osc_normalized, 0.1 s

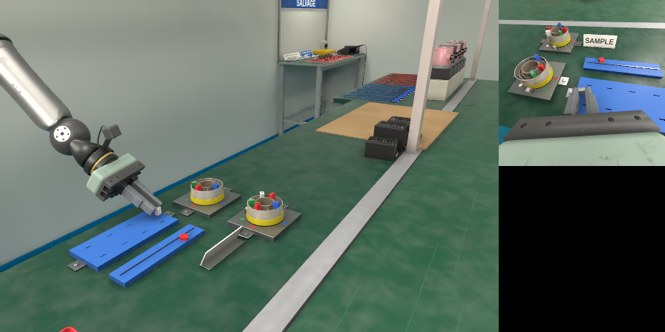R 408 -332 33, 21 -78 -59, -97 -26 0, 12. Base. Camera -23 -879 386, 76 53 -37, 57 -82 -1

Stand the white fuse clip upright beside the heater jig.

[-0.001, 0.000, -0.021, 0.000, 0.000, 0.000, 0.84, 0.000, 0.000, 0.000]
